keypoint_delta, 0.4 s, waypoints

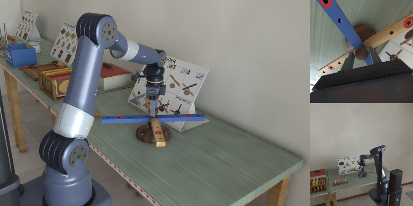R 10 510 1157, 0 100 0, 16 0 99, 47. Base. Camera 625, 1 38 92, 100 -3 0

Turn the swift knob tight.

R500500500552500514448499487 B500500500
